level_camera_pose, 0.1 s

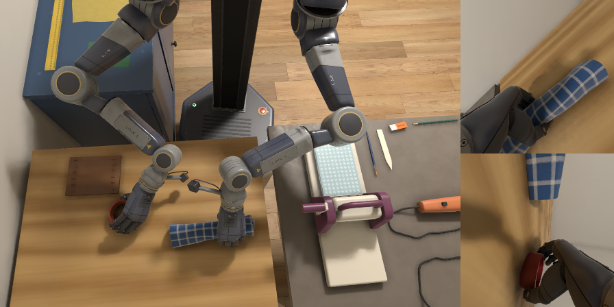R -280 918 147, -78 62 -6, 8 0 -100, 68, tips 15 6 124, 21 89 126, 4 88 125, -13 83 122, -28 85 109. L 20 924 99, 0 100 -1, 5 1 100, 22, tips 18 -26 123, 20 -65 125, 4 -60 126, -13 -65 120, -28 -61 109. Base. Camera 939, 4 94 35, 100 -4 0
R430730287422562494508500400068t500500500i500500500m500500500r500500500l500500500 L505731275500600499505501600022t500500500i500500500m500500500r500500500l500500500 B500500500

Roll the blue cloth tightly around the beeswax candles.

R430726287426567496506501400053t500519499i500487500m500493499 L505731275498600500504500600007t500472490i500516496m501513495l501502500
